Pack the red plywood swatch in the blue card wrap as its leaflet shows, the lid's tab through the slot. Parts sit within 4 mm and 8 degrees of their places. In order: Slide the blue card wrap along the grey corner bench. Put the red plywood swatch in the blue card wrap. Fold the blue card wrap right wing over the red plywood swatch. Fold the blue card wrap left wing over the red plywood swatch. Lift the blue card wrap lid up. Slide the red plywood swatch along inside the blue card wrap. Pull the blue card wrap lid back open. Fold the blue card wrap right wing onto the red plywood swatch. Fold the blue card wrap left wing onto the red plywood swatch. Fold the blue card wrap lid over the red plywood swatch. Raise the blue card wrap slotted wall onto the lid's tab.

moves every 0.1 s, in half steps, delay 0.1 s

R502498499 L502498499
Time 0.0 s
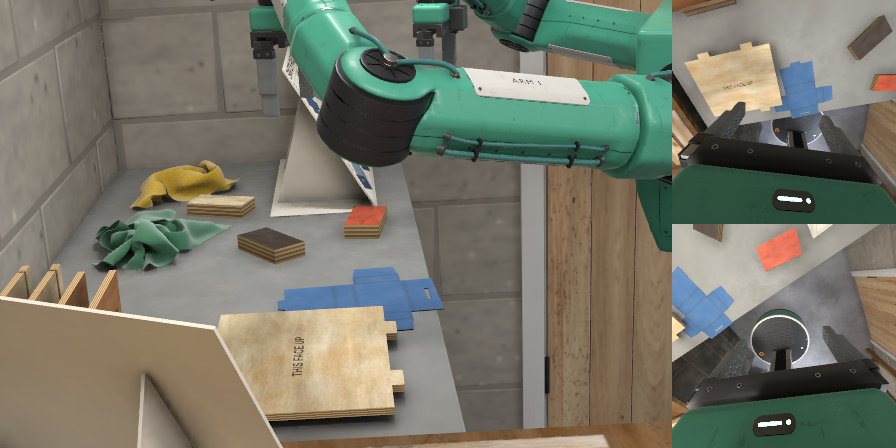C517 R535580691500600500535500594110e580566761 L480569609500600500535500594110e507555530

B502500506
B506502520
B511504539
R499500496 B515505553
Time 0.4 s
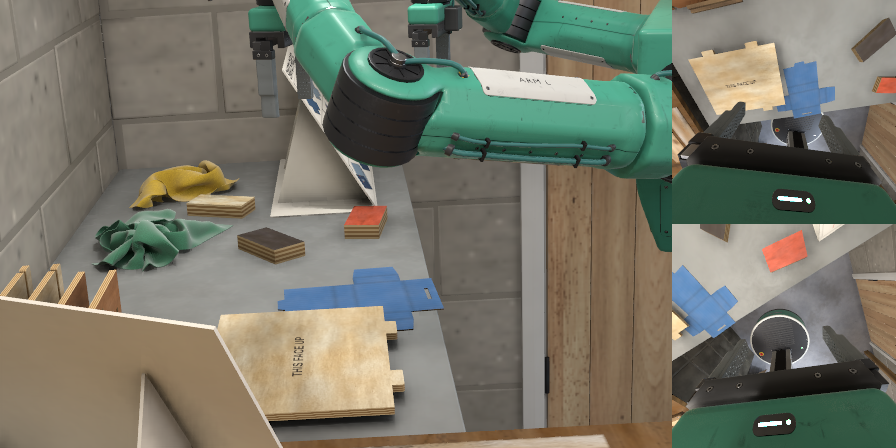C517 R529580685500600500530500596110e569566758 L479568601500600500530500596110e510555523

B518505560
B517505558
B514505549
B509503532
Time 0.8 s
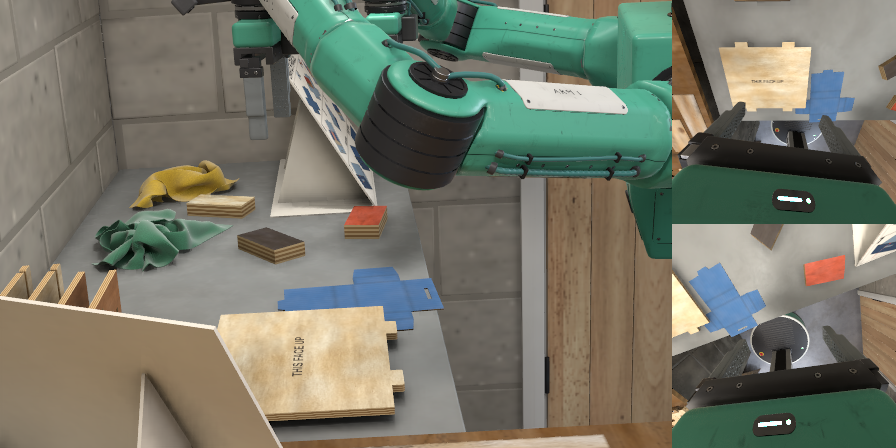C517 R512580667501600501514499599110e541566745 L476569575500600500514500599110e520555504

hold
hold
L505496507
hold
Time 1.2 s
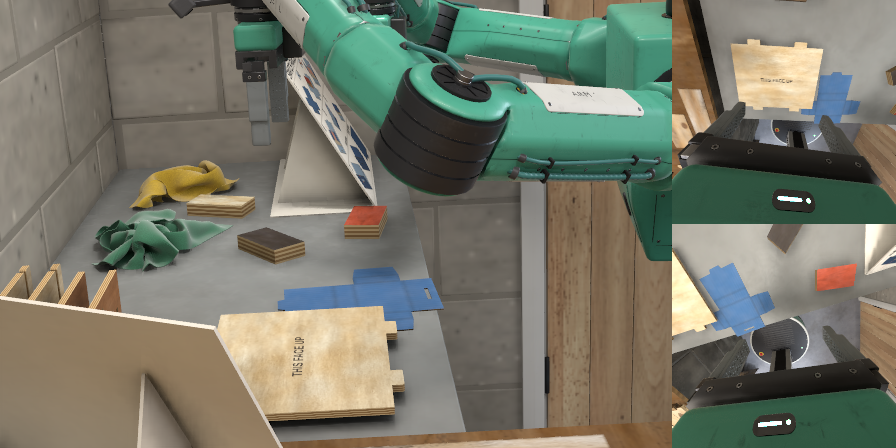C517 R511580664500600500511500599110e537566743 L477568572500600500512500599110e522555501

hold
hold
hold
hold
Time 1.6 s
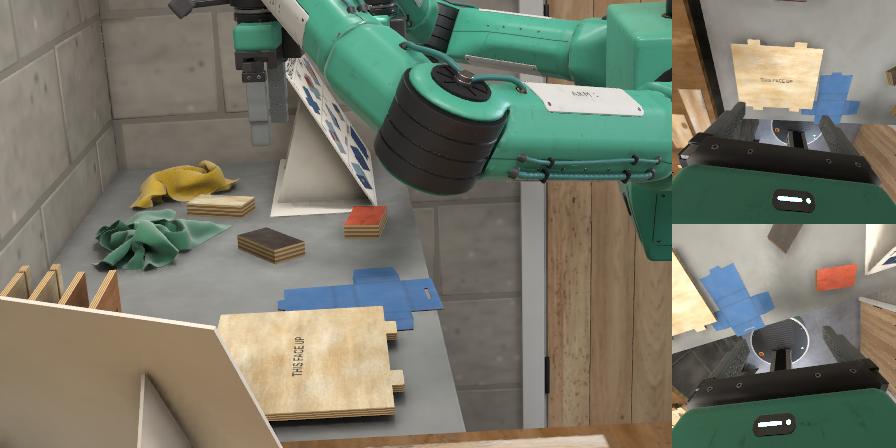C517 R510580664500600500511500599110e537566743 L477569572500600500512500599110e522555501

R501506518500516500497e519484521 L513506516501498504495e502490500
R497514535500532500495e539464543 L521514533500496510490e506480499
R497518549500540500500e552458551 L532520550500496512500e507468503
R496522555500540502497e554462548 L537526559500496510495e505464507
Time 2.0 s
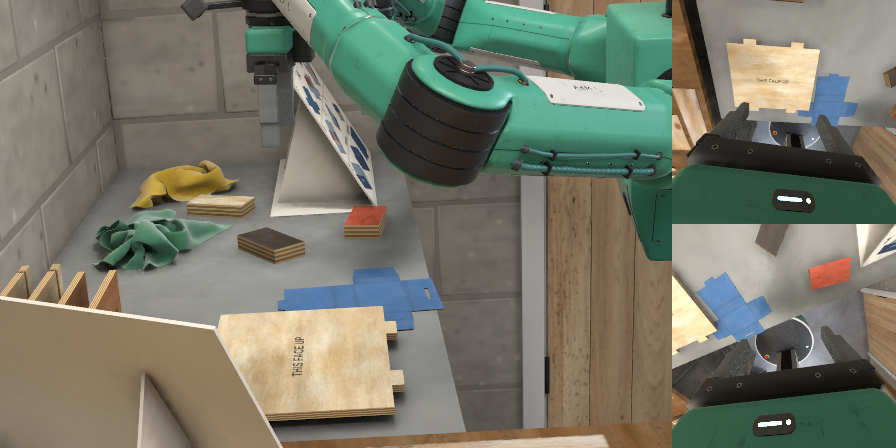C517 R509583670501600501530499595105e543560750 L480572578495600500510501600100e523551501

R494526556500540502500e556466546 L538532563502494510500e496476515
R494526554500540500500e549480539 L538534563502494510495e487492522
R494528552500540500500e540500534 L538536563502496510500
R494528552500540500495 L538538561502496512495
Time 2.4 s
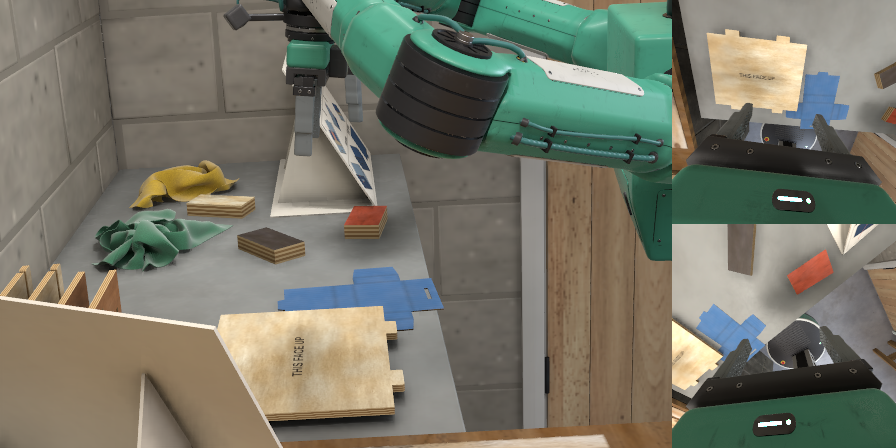C517 R508589681500600500556499583102e554556759 L488579591487599500506501600090e522547505

R495532549500540500500 L537542559502496512500
R497534547500540502500 L537544557500496510495
R497538545500540502500 L535548555500496510500
R497540545500540500495 L533550554502496510495
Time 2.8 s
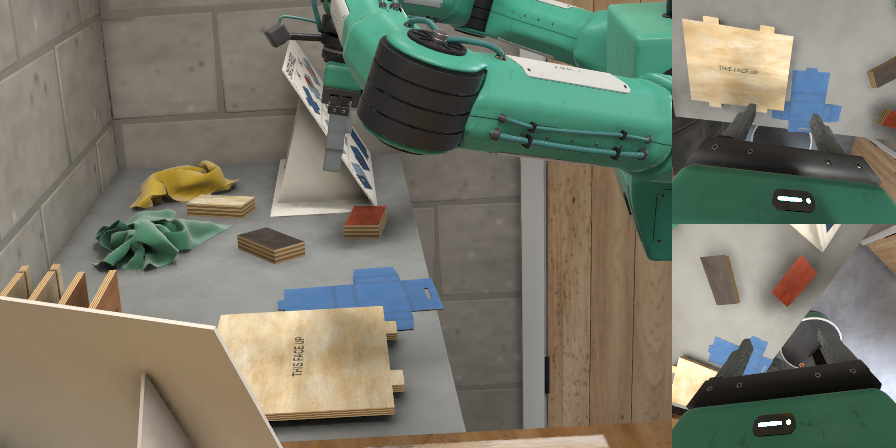C517 R506596691500600500578500563097e560560765 L495589604479598499502502600080e517548513

R496540541500540500500 L532554550502496512500
R498542537500540500500 L531558546502496512495
R499546533500540500500 L528562540502496510500e478514544
R499548531502538502495 L524564537500496510495
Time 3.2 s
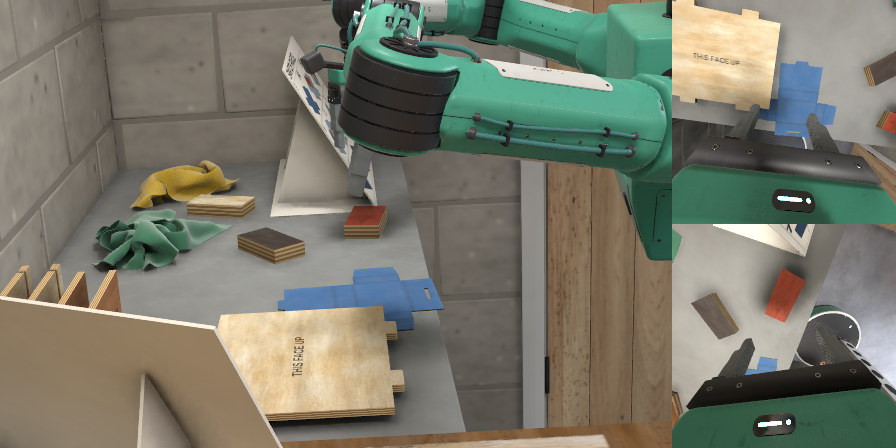C517 R505606700501600500593500537092e566565769 L501601614471596499499501600070e512551521

R498550527502538502500 L521568533500496510500
R498552525500540500500e513516508 L521572529502496510495
R499554518500540500500e511512506 L518574522502496512500
R500556514500540502495 L514574514502496512495
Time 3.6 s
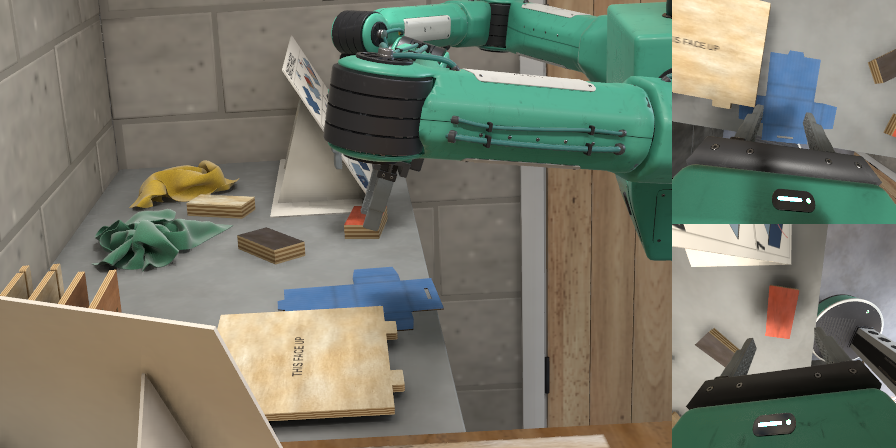C517 R504617705501600500600499509087e569568771 L504616620464593498496501600060e507557530

R501556508500540502500 L509574509502496512500e486538528
R503556504500538500500 L507570505500496510500e488532526
R502548502500524500500 L504560501
R502538500 L502544500500498502500
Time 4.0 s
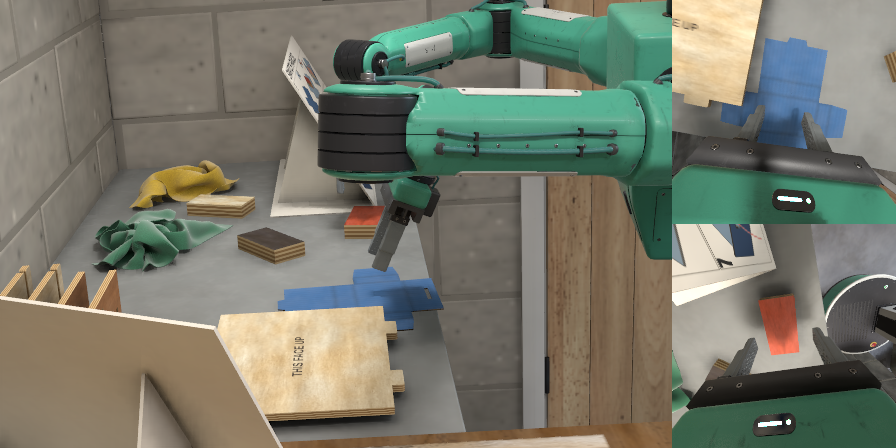C517 R504629707501600500599499484082e571572772 L506631622458591496493501600055e505564536

R500518498 L502520498
hold
hold
hold
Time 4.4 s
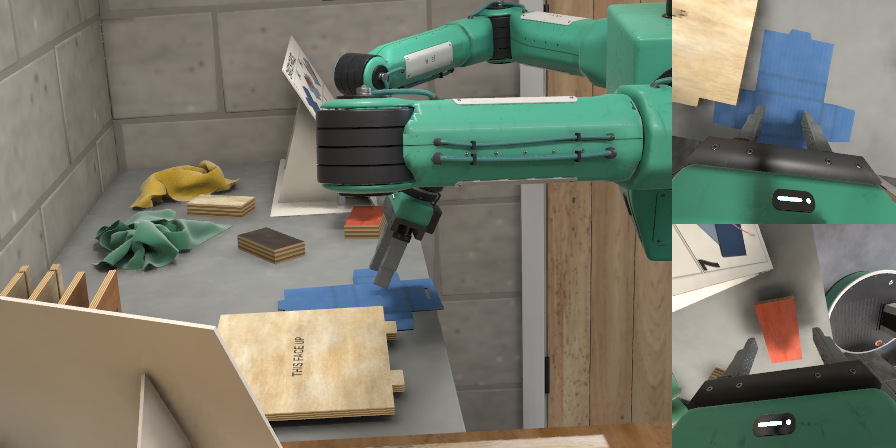C517 R504632707500600500599500484082e571573772 L506634622458591497492500600055e505566536

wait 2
R503496495 L501498496
L501496496
hold
L502498498
hold
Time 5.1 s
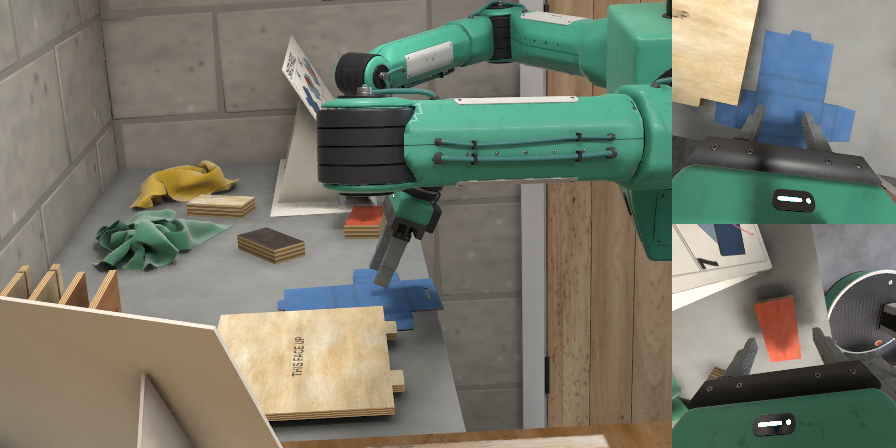C517 R504632706500600500599500484082e571573772 L506634622458591497492500600055e505566536

hold
R499512496 L502506498
R497528496 L500516498
R495536497 L498524498
R495534497 L498528498
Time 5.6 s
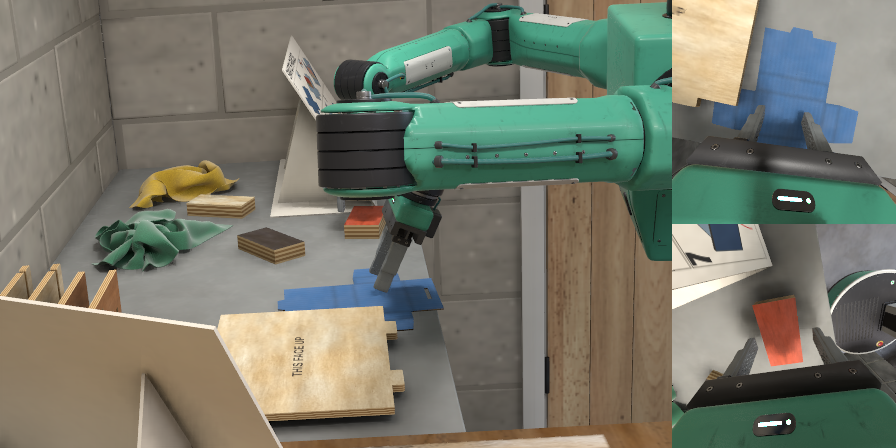C517 R504636706500600500599500484082e570574771 L505636622458591496492500600055e505567536

R497528496 L500524498
R500518498500500502460 L502518500
R502508498500500500460 L502510500
R502502498500500500460 L502508498
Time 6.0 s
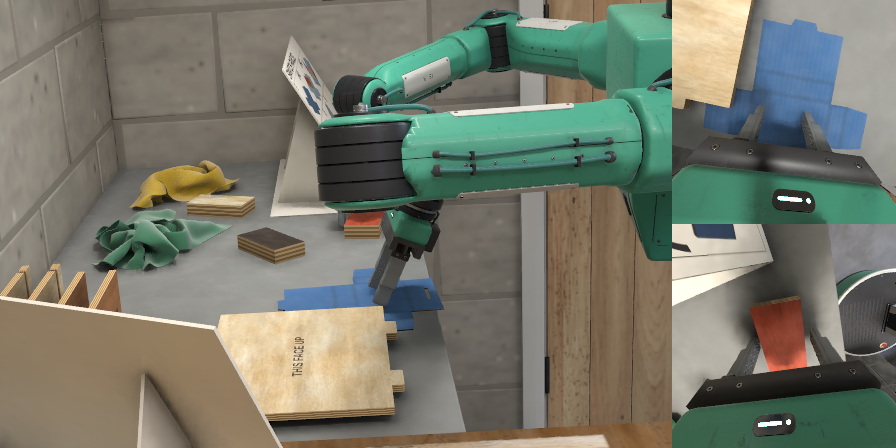C517 R503641706500600500599500484058e569577771 L505641622458591496492500600055e504571536

R502500498500500500460
R502500498500500500490
R502500498500500500490 L500504498
R502498498500500500490
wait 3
L497504505
L492504513e497496517
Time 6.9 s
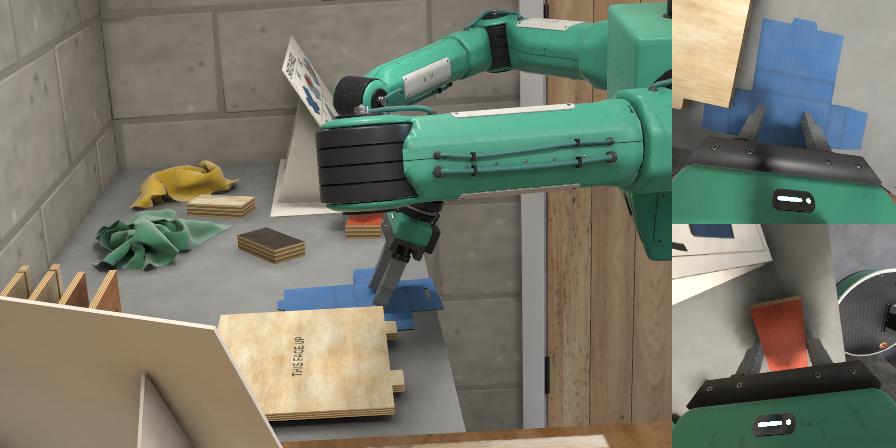C517 R503641706500600500599500484057e569577771 L505641622458591497492500600055e504571536

L484504525
R500500500 L479504536
L475504544
L469504551
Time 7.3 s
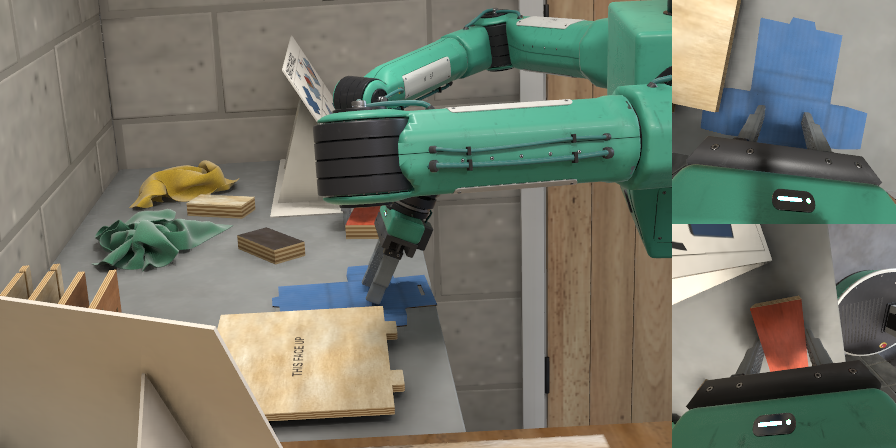C517 R503641706500600500599500484057e569576771 L501641628458591497492500600054e503571543

L466504554
L468506554
L473506547
L478506538e498502539
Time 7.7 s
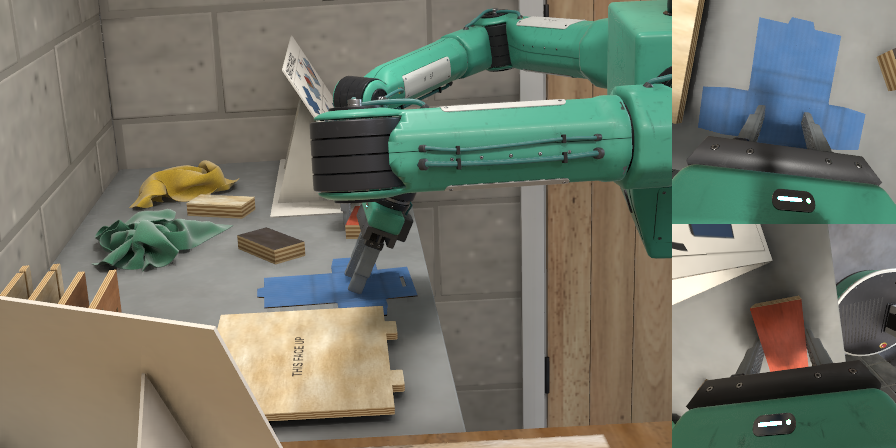C517 R503641706500600500599500484057e569576771 L495641639458591497492500600055e502572552

L482504527
L487504520
hold
L498504502
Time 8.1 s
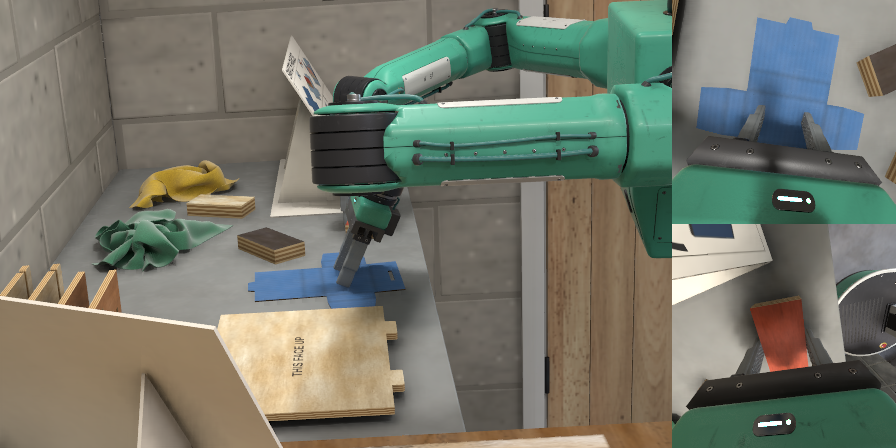C517 R503641706500600500599500484057e569576771 L492641644458591497492500600054e502572556

hold
hold
R499486496 L500492498
R499472494 L502476498
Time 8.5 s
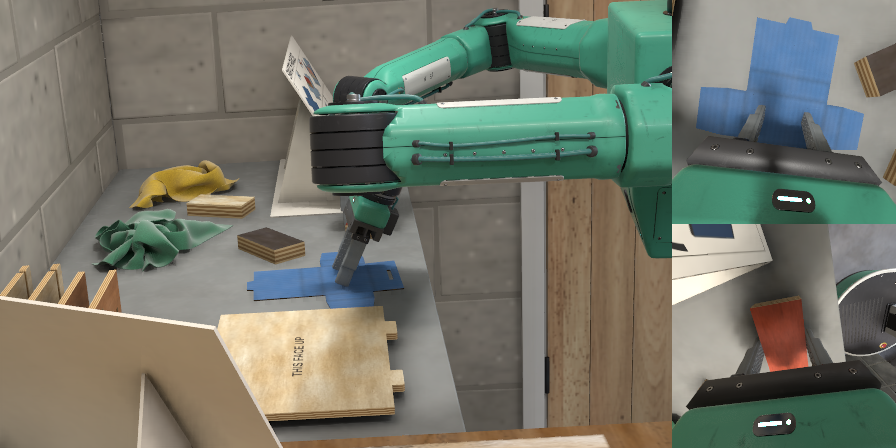C517 R503641706500600500599500484057e569576771 L492641645458591497492500600055e502572556

R498454486500496500500 L509456493501500504500
R500444476502492500500 L524444484501500508489
R497438452502492502500 L548450470499500508500e504462485
R491442429500492500500e449482470 L570462455499500508489
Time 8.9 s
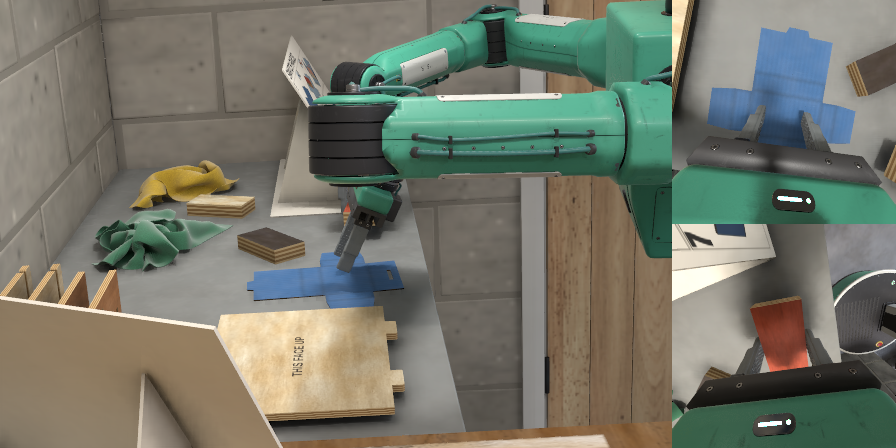C517 R503634704500600500599500487057e567574770 L494634644456590497492500600044e502568555

R486464409500490500500e430486454 L581472449499500508500
R484484397500490500500e425488447 L583476449499500508489
R487498393500490500500 L585482448499500506500
R485498393500490500500 L583480449499500506489
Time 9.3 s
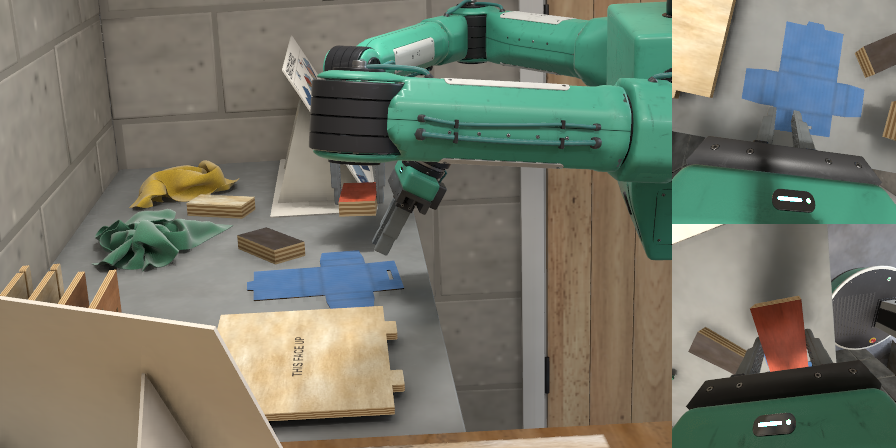C517 R500626683500600501600500494057e550570758 L511627633450586497493500600022e503561551

R485498393498490500500 L579478449499498508500e503474508
R488502395498492500500 L576480454497498509489e505450521
R488512397498492502500 L563484462497500507500e508450525
R489526403500490502500 L546490473499500506500e510458525
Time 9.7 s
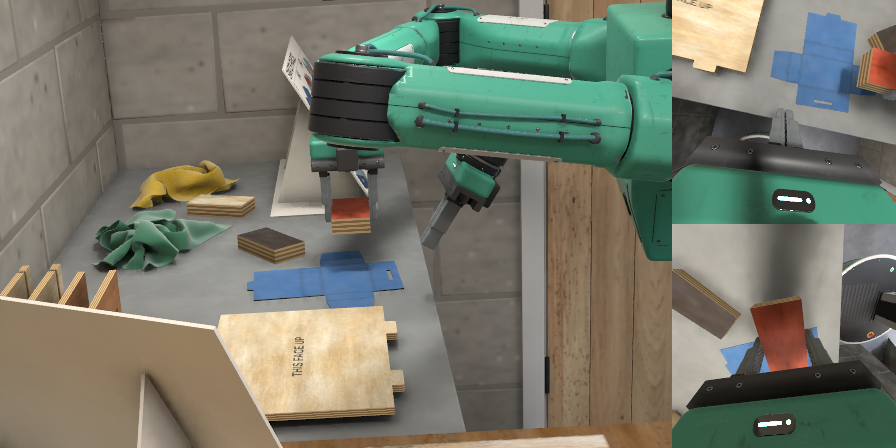C517 R497626662500600500600500501057e536571743 L527623623445583496493500600000e504553554

R490536423500490500500 L524494484e506476511
R494540446500492500500 Le502492502
R497534468
R499524480
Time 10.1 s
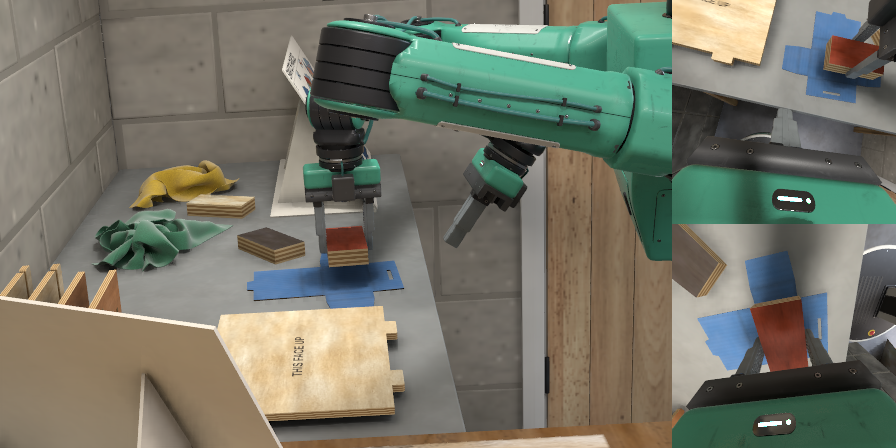C517 R494634647500600501600500507057e529574732 L531622620443582496492500600000e505549556

R501512492
R502504498500498500500
hold
hold
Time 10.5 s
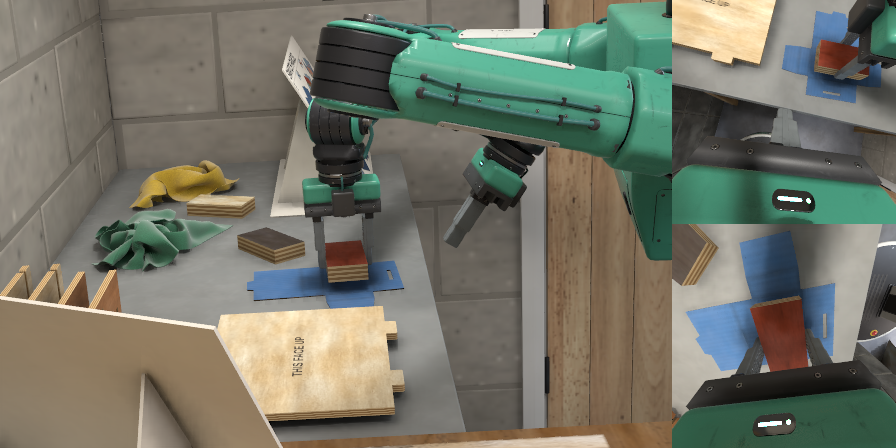C517 R494637645500600501600500508057e529576731 L531622621443582496492500600000e505549556

hold
hold
hold
R502498502 L504500501
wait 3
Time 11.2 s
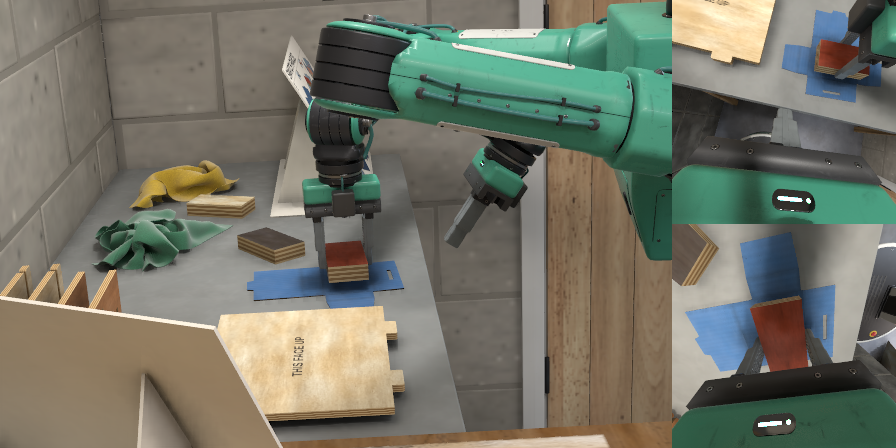C517 R494637646500600501600500508057e529576731 L531623621443582496492500600000e505550557

R502506498
R501514496
R502516498
R502510498
